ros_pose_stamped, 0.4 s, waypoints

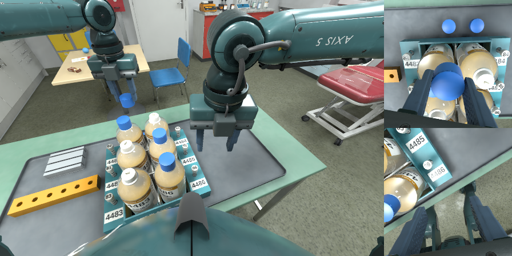R 322 -52 265, 0 0 -100, 1 -100 0, 56. L 509 204 269, 0 0 -100, 9 -100 0, 39. Base. Head 0 45. Camera 111 0 530, 71 0 -71, 0 -100 0
right_pose: {position: {x: 0.3219, y: -0.0520, z: 0.2649}, orientation: {x: -1.000, y: -0.003, z: -0.001, w: 0.001}}
right_gripper: {position: 0.0559}
left_pose: {position: {x: 0.5087, y: 0.2044, z: 0.2692}, orientation: {x: -0.999, y: -0.047, z: -0.001, w: 0.001}}
left_gripper: {position: 0.0388}
base: {forward: 0.0000, left: 0.0000, turn_left: 0.000}
head: {pan: -0.001, tilt: 0.785}

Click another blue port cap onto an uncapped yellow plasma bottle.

right_pose: {position: {x: 0.3218, y: -0.0521, z: 0.2645}, orientation: {x: -1.000, y: -0.003, z: -0.001, w: 0.001}}
left_pose: {position: {x: 0.4993, y: 0.1317, z: 0.2667}, orientation: {x: -0.999, y: -0.047, z: -0.001, w: -0.001}}
left_gripper: {position: 0.0294}
